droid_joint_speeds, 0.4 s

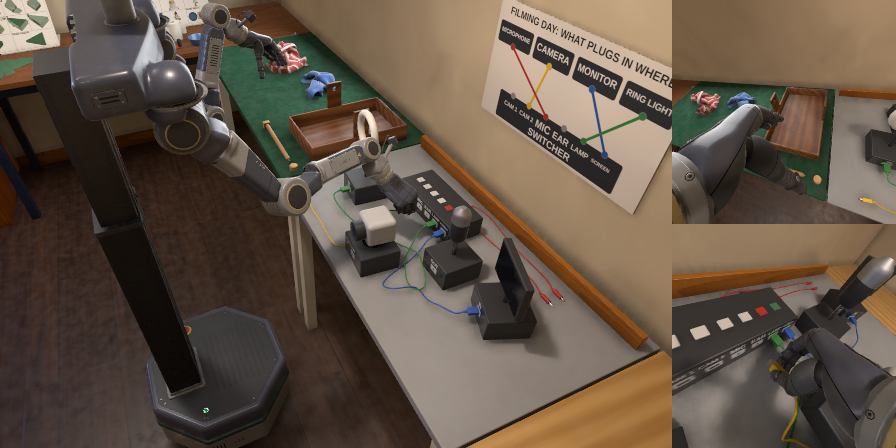R joints 7 43 -42 47 -9 -68 97, 657 -179 81, 20 16 -97, 50 -86 -4, 3, tips 22 37 124, 21 58 126, 6 52 123, -10 43 55, -22 42 51. L joints 34 30 0 124 21 -112 25, 441 330 361, 24 -34 -91, -82 -57 0, 96, tips 15 12 123, 21 -106 124, 4 -106 125, -13 -107 122, -28 -104 102. Torso joints 733. Base. Camera 23 -1111 1011, 30 68 -67, 91 -41 -1

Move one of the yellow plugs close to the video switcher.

[-0.51, 0.24, 0.06, -0.97, -0.08, 0.28, 0.61, 1.00, -0.005, 0.000, 0.000, 0.000, 0.000, 0.000, -0.002, 0.003, 0.005, 0.000, 0.000, 0.000, 0.000, 0.000, 0.000, 0.00, 0.00, 0.00, 0.01, 0.00, 0.00, 0.00, 0.00, 0.000, 0.000, 0.000, 0.000, 0.000, 0.000, 0.000, 0.000, 0.000, 0.000, 0.000, 0.000, 0.000, 0.000, 0.000, 0.000, 0.000, 0.000, 0.000]
